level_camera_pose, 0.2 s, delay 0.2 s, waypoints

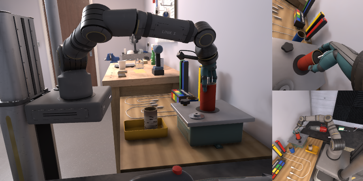R 259 173 700, 0 100 0, 63 0 78, 48, tips 13 9 105, 18 70 105, 3 69 105. Base. Camera 365, -1 24 97, 100 5 0
R565543425500600500563500578048t500500500i500500500m500500500 B500500500

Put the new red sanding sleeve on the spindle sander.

R565540425500600500563500578054t500497500i500503500m500504500
